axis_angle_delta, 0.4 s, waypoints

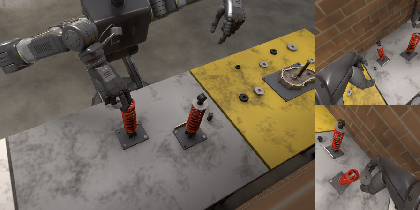R 572 -211 275, 0 0 -100, 97 26 0, 47, tips 15 13 124, 24 75 125, 6 76 125, -10 43 56, -22 42 51. L 523 200 349, -7 -25 -97, -97 26 0, 33, tips 15 -14 125, 15 -79 125, 6 -44 74, -10 -40 66, -22 -39 59. Base. Camera 984 -326 831, -49 31 -81, 49 87 3

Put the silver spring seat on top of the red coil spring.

right position: -0.6 2.3 -0.3; rotation: -0.03 1.00 -0.04 0.6; gripper: 3.2; thumb: 0.1 1.8 -0.2; index: -0.2 -1.0 -0.2; middle: 0.0 -0.8 -0.2; ring: 0.0 0.0 0.0; little: 0.0 0.0 0.0
left position: 0.0 0.0 0.0; gripper: 3.3; thumb: 0.0 0.0 0.0; index: 0.0 0.0 0.0; middle: 0.0 0.0 0.0; ring: 0.0 0.0 0.0; little: 0.1 0.0 0.0
base: 0.0 0.0 0.0
